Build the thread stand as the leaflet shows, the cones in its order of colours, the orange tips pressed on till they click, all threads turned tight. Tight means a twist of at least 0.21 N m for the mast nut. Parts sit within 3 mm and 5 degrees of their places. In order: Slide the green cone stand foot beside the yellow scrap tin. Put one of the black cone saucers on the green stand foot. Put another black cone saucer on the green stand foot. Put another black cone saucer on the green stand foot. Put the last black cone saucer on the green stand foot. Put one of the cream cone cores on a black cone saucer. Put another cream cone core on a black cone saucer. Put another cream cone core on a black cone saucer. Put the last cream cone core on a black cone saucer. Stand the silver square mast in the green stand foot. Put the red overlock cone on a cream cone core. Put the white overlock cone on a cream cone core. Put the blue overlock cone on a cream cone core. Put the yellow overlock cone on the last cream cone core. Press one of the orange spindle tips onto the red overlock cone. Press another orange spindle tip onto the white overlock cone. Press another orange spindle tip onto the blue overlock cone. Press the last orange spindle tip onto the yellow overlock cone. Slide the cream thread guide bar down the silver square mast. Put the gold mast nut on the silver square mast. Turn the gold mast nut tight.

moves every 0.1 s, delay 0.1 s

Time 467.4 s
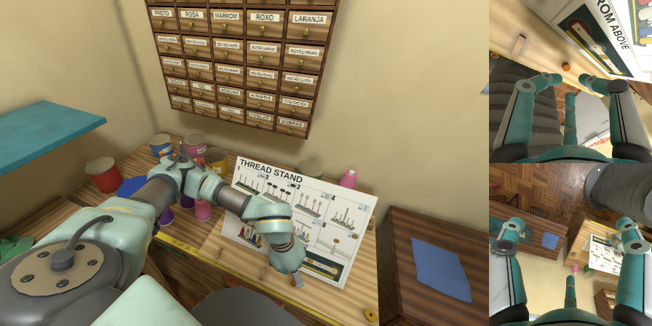C540 R614532247500600500417500556142t500418647i571541647m429541647e622505184 L535651311528596493569485571031t500523646i520488646m480488646e457591348

L506517497505505519500
L503518498505505516500
L500517499504503512500
L499515500503502507500
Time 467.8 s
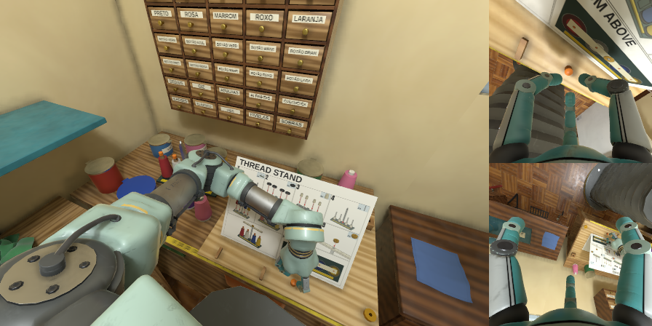C540 R614533247500600500417500556142t500418647i571541647m429541647e622505184 L537655311507600498575496566031t500523646i520488646m480488646e473588348

L499510500502501504500
hold
hold
hold
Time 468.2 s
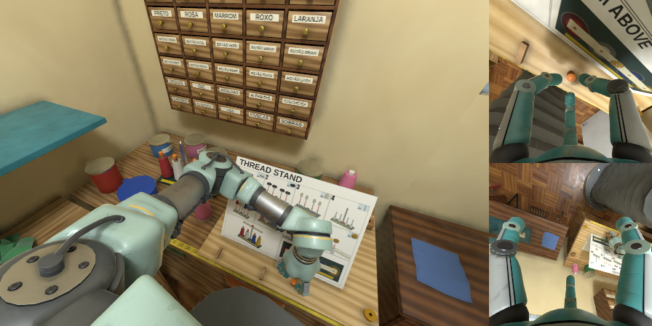C540 R614533247500600500417500556142t500418647i571541647m429541647e622505184 L537660311500600501576500565031t500523646i520488646m480488646e478589347

hold
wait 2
L499504499499500499500
L499509499
L499514499
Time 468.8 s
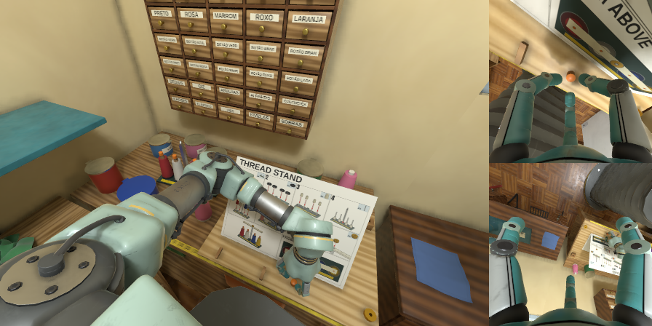C540 R614533247500600500417500556142t500418647i571541647m429541647e622505184 L537660311500600500576500565031t500523646i520488646m480488646e478589346

L499516499
L499515500
L499512500
L499508500
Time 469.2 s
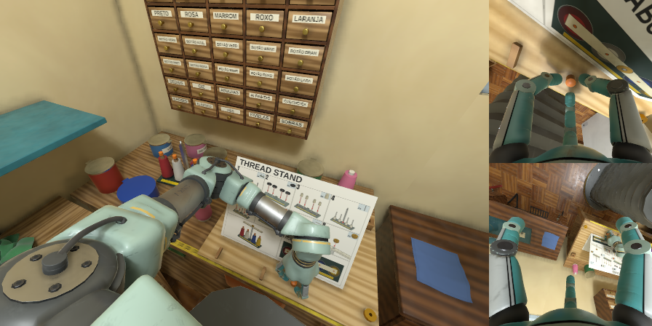C540 R614533247500600500417500556142t500418647i571541647m429541647e622505184 L538666311500600500576500565031t500523646i520488646m480488646e478593345

hold
hold
hold
hold
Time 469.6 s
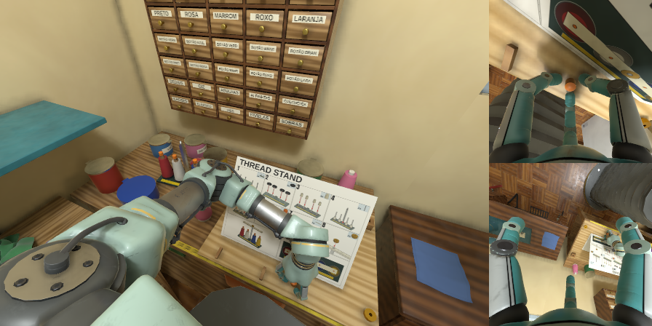C540 R614533247500600500417500556142t500418647i571541647m429541647e622505184 L538667311500600500576500565031t500523646i520488646m480488646e478593345

Lt500496500i497502500m503503500
hold
Li497502500m503503500
Lt500496500i496502500m504502500
Lt500496500i496502500m504502500
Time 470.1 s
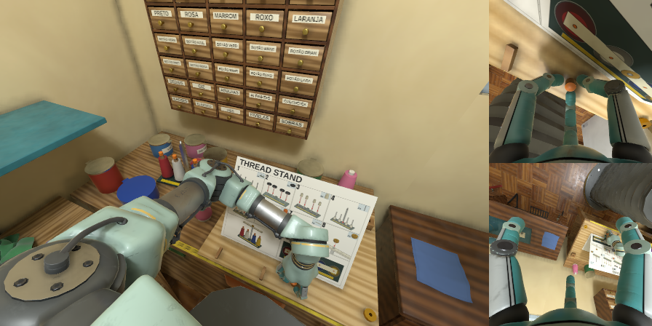C540 R614533247500600500417500556142t500418647i571541647m429541647e622505184 L538667311500600500576500565024t500519646i517490646m483491646e478593345

Li496502500m504502500
Lt500496500i496502500m504502500
Lt500496500i496503500m504502500
Lt500500499i499501499m501501499
Lt500493496i490506494m511506494
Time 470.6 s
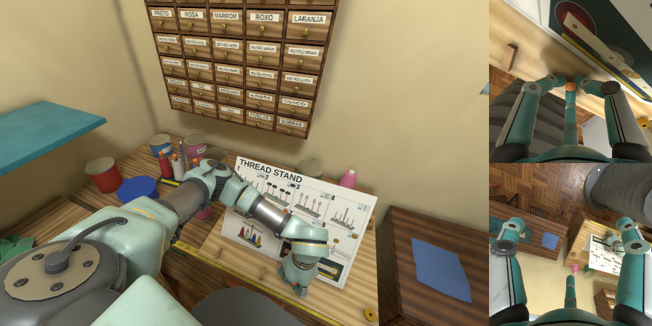C540 R614533247500600500417500556142t500418647i571541647m429541647e622505184 L538667311500600500576500565015t500515647i514492647m486492647e478593345

Lt500485491i480512486m520512486
Lt500480489i475514482m526514482
Lm524514482
Lm524514483
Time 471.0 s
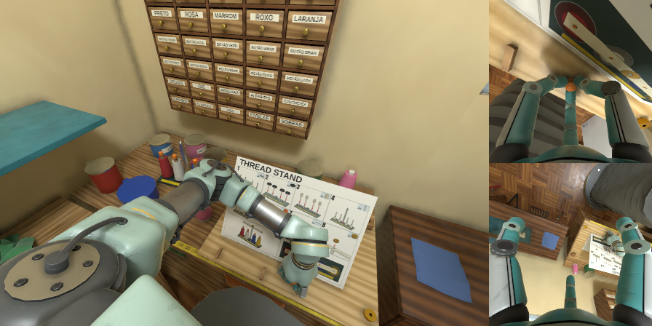C540 R614533247500600500417500556142t500418647i571541647m429541647e622505184 L538667311500600500576500565012t500514645i512493645m488493646e478593345

hold
hold
L499485499
L499471499
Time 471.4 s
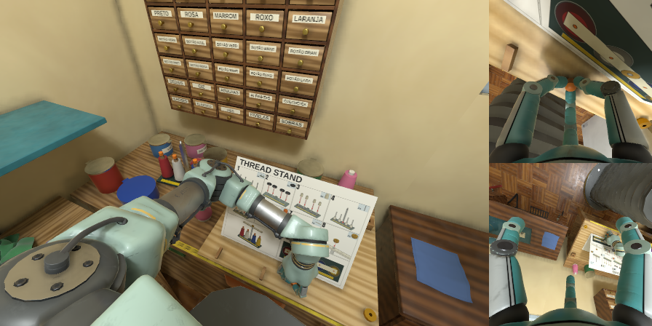C540 R614533247500600500417500556142t500418647i571541647m429541647e622505184 L538667311500600500576500565012t500514645i512493645m488493646e478593345

L499452500
L498441500
L497432502
L494429504
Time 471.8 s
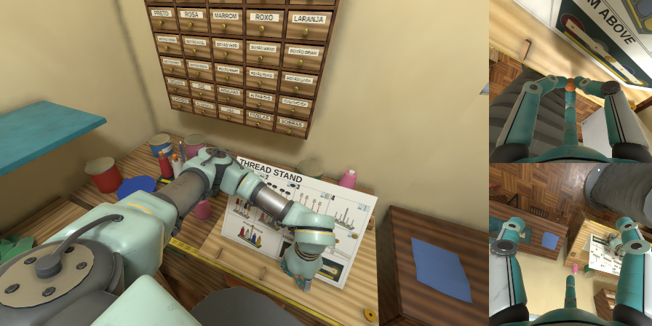C540 R614533247500600500417500556142t500418647i571541647m429541647e622505184 L538652311501600500576499565012t500514645i512493645m488493646e478586347

L487430511
L478435519
L468444529
L460454537
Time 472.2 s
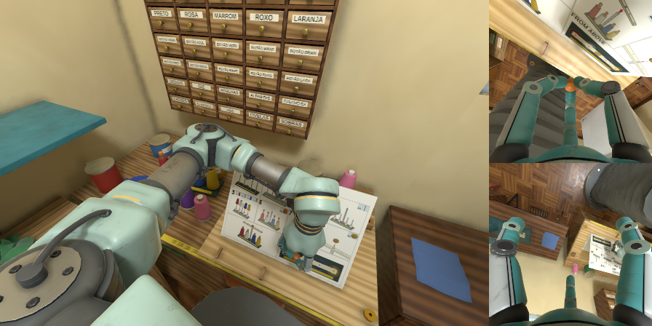C540 R614533247500600500417500556142t500418647i571541647m429541647e622505184 L533630315501600500576499565012t500514645i512493645m488493646e475571352

L454465543
L450474547
L448479549
L448482550
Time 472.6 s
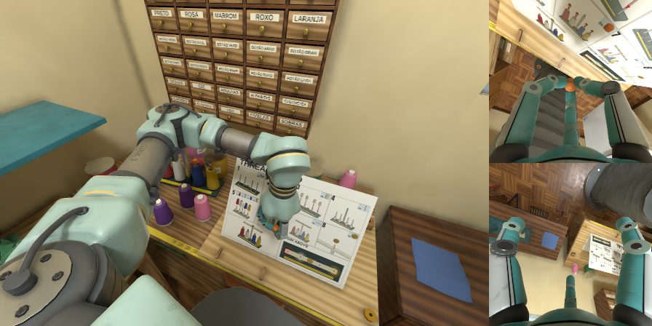C540 R614533247500600500417500556142t500418647i571541647m429541647e622505184 L517619331501600500576500565012t500514645i512493645m488493646e451559355

L449483551
L450483552
L452483554
L454483556
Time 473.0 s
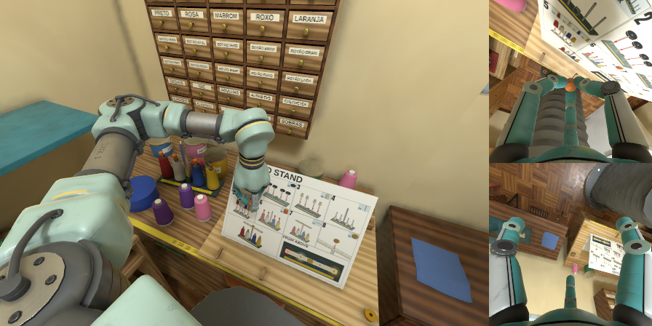C540 R614532247500600500417500556142t500418647i571541647m429541647e622505184 L503614346501600500576500565012t500514645i512493645m488493646e435555352

L456483557
L458483558
L459483559
L461483560
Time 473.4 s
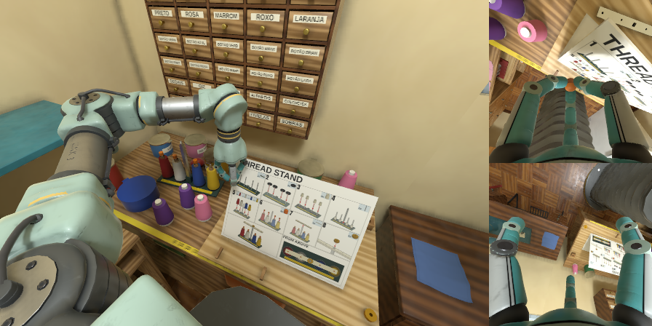C540 R614532247500600500417500556142t500418647i571541647m429541647e623505184 L489609365501600499576500565012t500514645i512493645m488493646e421551348

L463482561501500501500
L465483562
L466485562
L467489562
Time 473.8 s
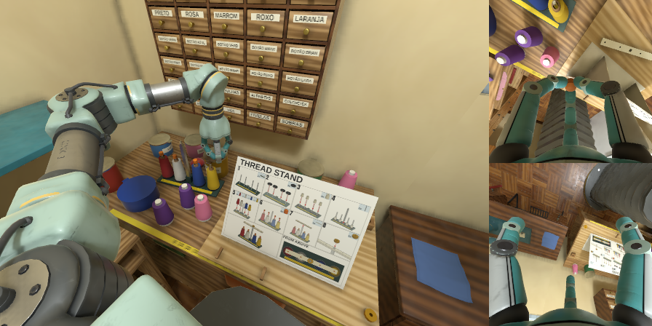C540 R614532247500600500417500556142t500418647i571541647m429541647e623505184 L477604385500600499576500565012t500514645i512493645m488493646e418548346

L467501560
L470516556
L476537544
L483552531i477513484
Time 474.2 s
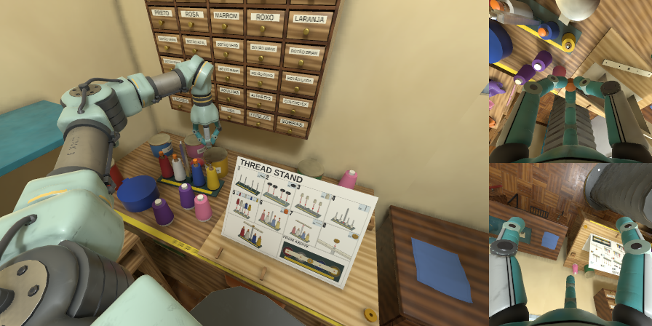C540 R614532247500600500417500556142t500418647i571541647m429541647e623505184 L467605405500600499576500565012t500514645i512493645m488493646e423547348

L490560516
L496558506
L498548500
L500536498
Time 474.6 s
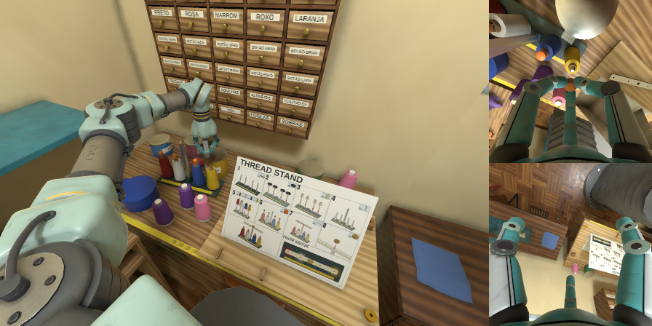C540 R614532247500600500417500556142t500418647i571541647m429541647e622505184 L463624411500600499576501565012t500514645i512493645m488493646e428555350

L500521498
hold
hold
hold
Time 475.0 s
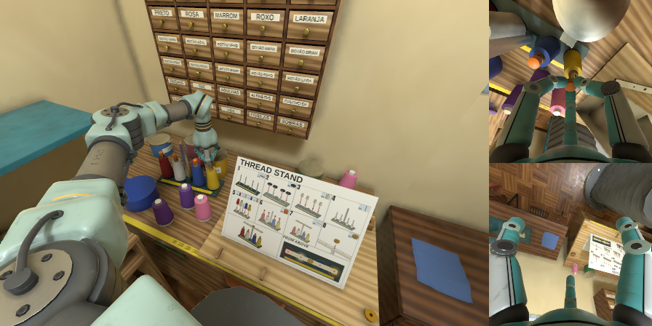C540 R614532246500600500417500556142t500418647i571541647m429541647e623505184 L463631411500600500576500565012t500514645i512493645m488493646e429560350

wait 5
L501498498
hold
hold
Lt500481489m523515483
hold
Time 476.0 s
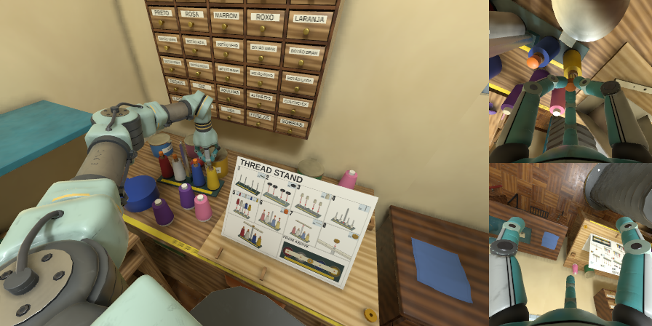C540 R614532247500600500417500556142t500418647i571541647m429541647e623505184 L464631411500600500576500565012t500514645i512493645m488493646e429560350

L500499498
hold
L501500498
L502501498499499501500
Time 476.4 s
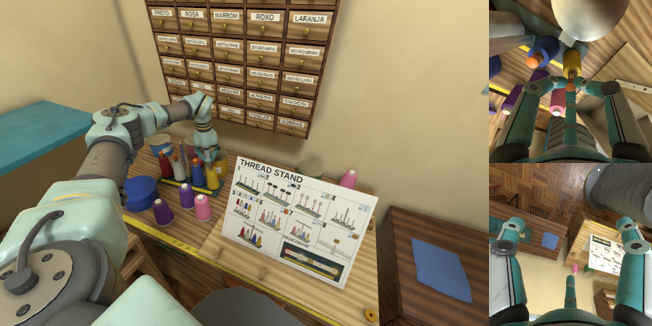C540 R614532247500600500417500556142t500418647i571541647m429541647e623505184 L464631411500600500576500565012t500514645i512493645m488494646e429560350

L503503499499500502500
L503504499499500502500
L501505499
L500504498
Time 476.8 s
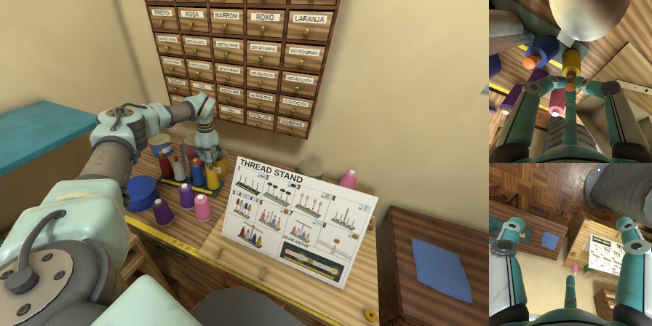C540 R614532247500600500417500556142t500418647i571541647m429541647e622505184 L465633411498600499576502565012t500514645i512493645m488494646e431561351

L500502498
L500501498
hold
hold
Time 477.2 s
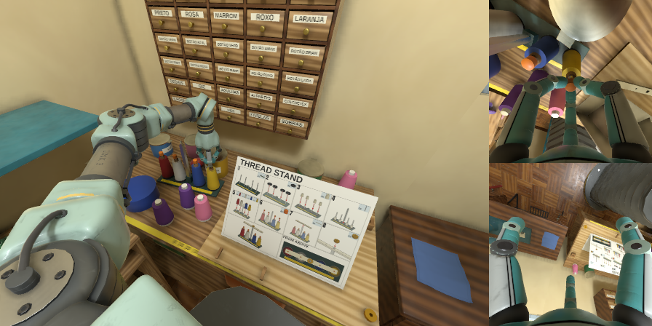C540 R614532247500600500417500556142t500418647i571541647m429541647e623505184 L465634411498600499576502565012t500514645i512493645m488494646e431561351

L500499499
hold
hold
hold
hold
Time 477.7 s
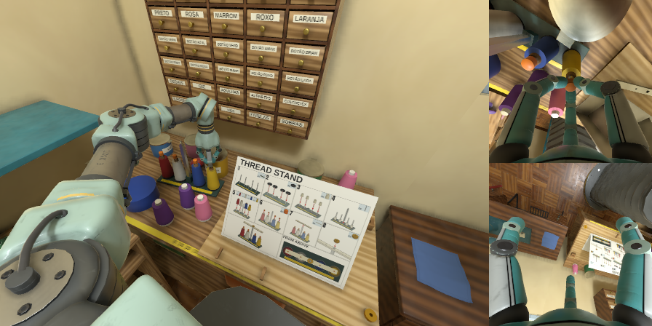C540 R614532247500600500417500556142t500418647i571541647m429541647e623505184 L465634411498600499576502565012t500514645i512493645m488494646e431561351

L500498498
hold
L500499498
L499500498
L499501498
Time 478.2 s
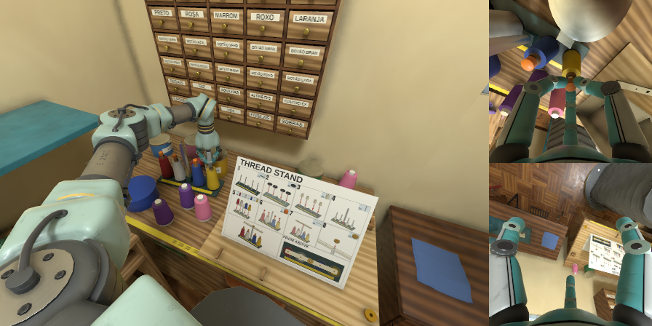C540 R614532247500600500417500556142t500418647i571541647m429541647e623505184 L465634411498600499576502565012t500514645i512493645m488494646e431561351

hold
Li478514485m524514483
hold
hold
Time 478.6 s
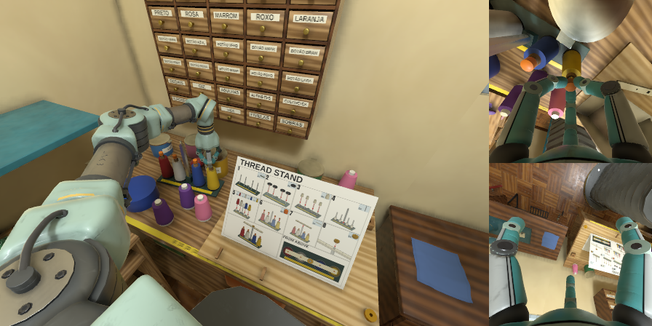C540 R614532247500600500417500556142t500418647i571541647m429541647e622505184 L465634411498600499576502565012t500514645i512493645m488494646e431562351

L500499498t500475484i471517477m530518475
L500501498t500473482i468518473m533520471
L500504498t500472481m533520470
L500506498
L500506498
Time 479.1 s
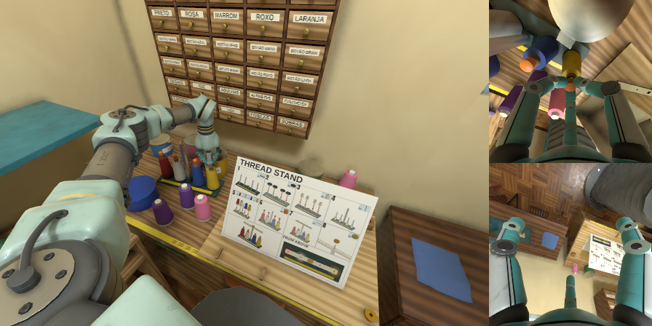C540 R614532247500600500417500556142t500418647i571541647m429541647e622505184 L465635411498600499576502565011t500513645i512493645m488494645e431562351

hold
hold
hold
hold
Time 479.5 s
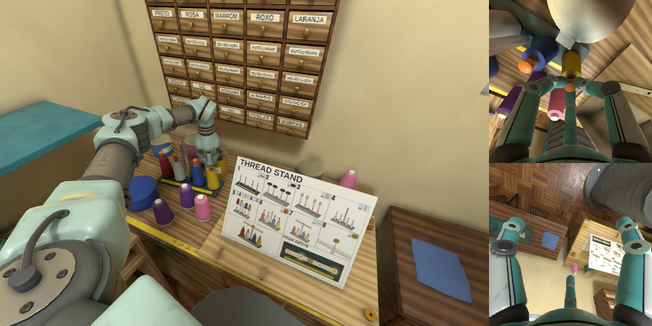C540 R614532247500600500417500556142t500418647i571541647m429541647e623505184 L465636411498600499576502565011t500513645i512493645m488493645e432563351

L499504497t500473482i467518472
Lt500475483i468518474m531520473
L499503497t500487493i483509490m517511489
L499501497t500501500i500500501m501500500
L499500497t500501500i501499500m499499500
L500499498t500502500i502499500m498498500
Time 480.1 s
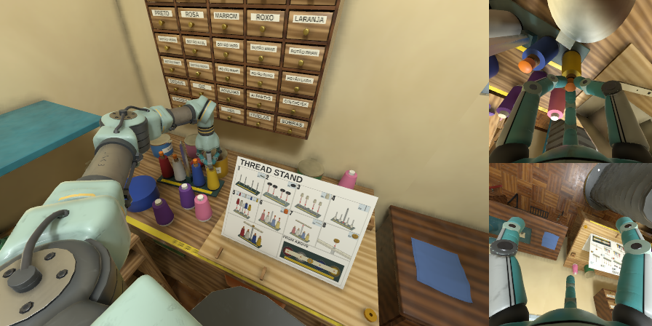C540 R614532247500600500417500556142t500418647i571541647m429541647e623505184 L465636411498600499576502565014t500515645i513493646m488493646e432562351

L500493497t500503500i502498500m497498500
L499482495t500505500i505497500m494497500
L499470486t500506501i505497500m494497501
L498462475t500504501
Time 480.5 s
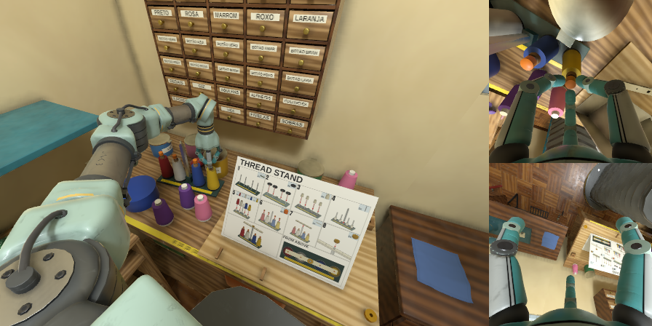C540 R614532247500600500417500556142t500418647i571541647m429541647e622505184 L465633410498600499576502565022t500519645i517490646m484491645e431561350

L498457464
L498455458t500501501i501499501
L498454455
L497454454
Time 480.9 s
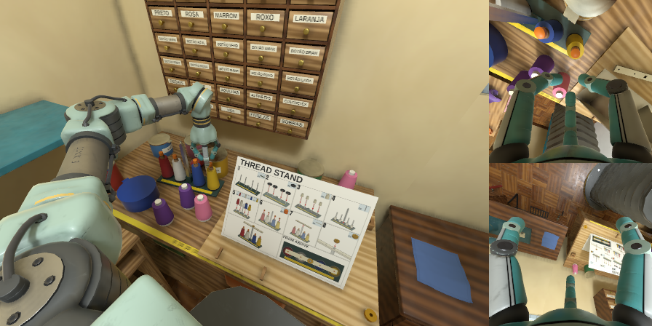C540 R614532246500600500417500556142t500418647i571541647m429541647e623505184 L464620400498600499576502565029t500523646i520489646m481489646e421555347

L497454453
L498454453
L498456456
L498460460
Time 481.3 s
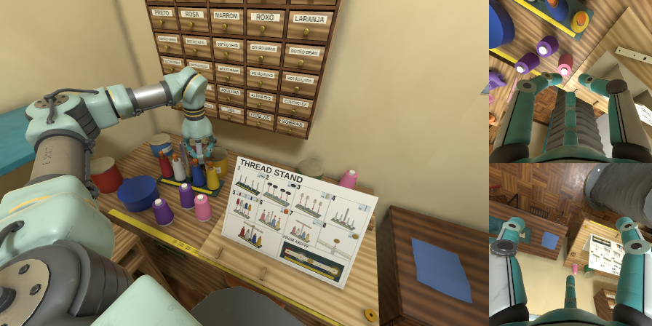C540 R614532247500600500417500556142t500418647i571541647m429541647e623505184 L464605385498600500576502565030t500523647i520488647m481489646e410550342

L498467467
L499474475
L499482483
hold
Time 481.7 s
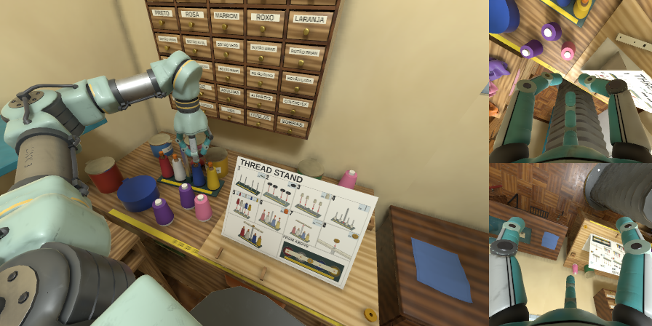C540 R614532247500600500417500556142t500418647i571541647m429541647e623505184 L463595375498600499576502565030t500523647i520488647m481489646e405547338

hold
hold
hold
B500500499
B499503491
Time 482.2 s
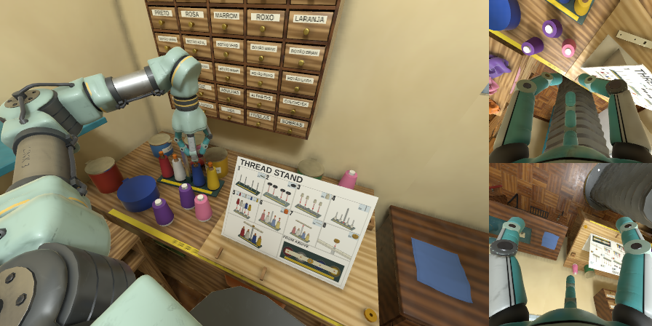C540 R614532247500600500417500556142t500418647i571541647m429541647e623505184 L463594373498600499576502565030t500523647i520488647m481489646e405546337

B498508478
B496512463
B495516450
B494520440
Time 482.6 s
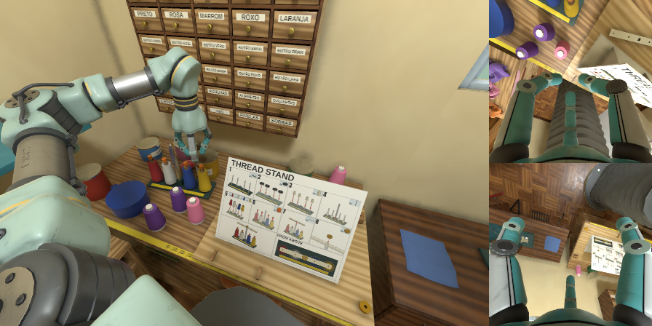C540 R614533247500600500417500556142t500418647i571541647m429541647e623505186 L463593373498600499576502565030t500523647i520488647m481489646e403546335

B494523432
B493525428
B493525427
B494523430
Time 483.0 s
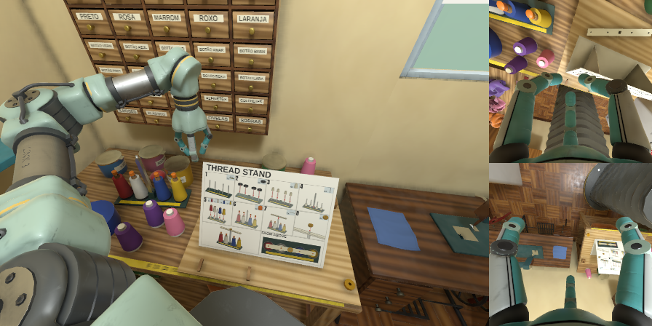C540 R614532247500600500417500556142t500418647i571541647m429541647e625505188 L463593374498600499576502565030t500523647i520488647m481489646e403546335

B495521436
B495518445
B495515456
B497510470
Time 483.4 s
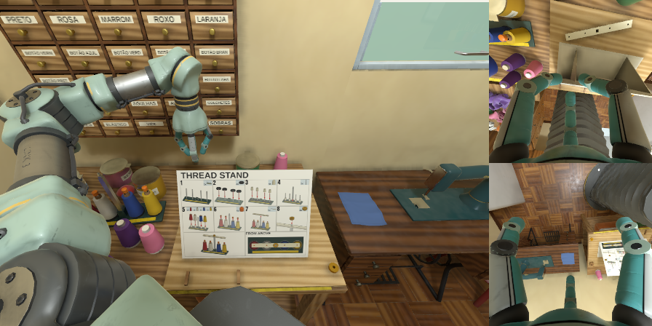C540 R615532247500600500417500556142t500418647i571541647m429541647e625505186 L463594374498600499576502565030t500523647i520488647m481489646e404546336

B499505485
hold
hold
hold
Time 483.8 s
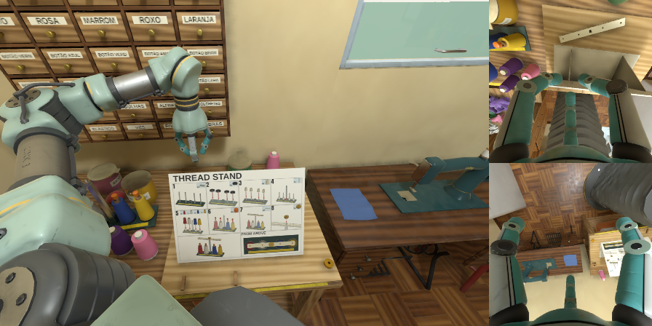C540 R615532247500600500417500556142t500418647i571541647m429541647e623505184 L463594374498600499576502565030t500523647i520488647m481489646e406546338

hold
hold
hold
hold
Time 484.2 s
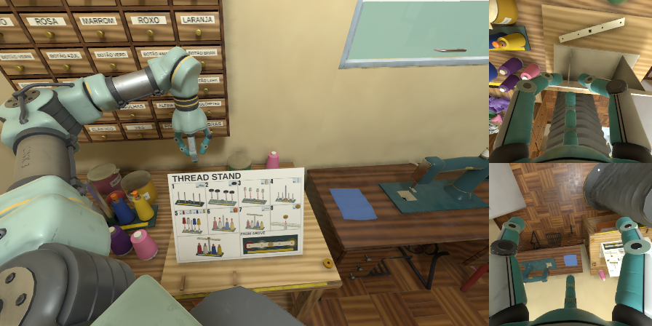C540 R614532247500600500417500556142t500418647i571541647m429541647e623505184 L463594373498600499576502565030t500523647i520488647m481489646e405546338

hold
hold
L500491499500497500500t500501500i501500500m498499500
L501484499500493500500t500510500i508495500m491495500
